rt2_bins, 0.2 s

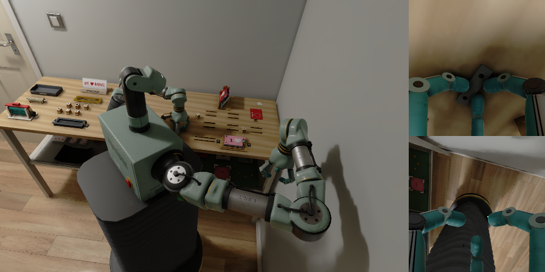R 394 -333 230, 0 0 -100, -87 -49 -1, 36, tips 0 -26 133, 23 13 133, -23 13 133. L 380 305 0, 0 0 -100, -23 97 0, 21, tips 0 19 132, 18 -10 132, -13 -6 132. Base. Camera -212 -601 990, 47 55 -69, 78 -62 5

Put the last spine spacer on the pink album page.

0 128 128 128 128 128 128 189 128 128 128 128 128 128 128 128 128 128 128 129 128 128 128 246 128 128 128 128 128 128 128 128 128 128 128 128
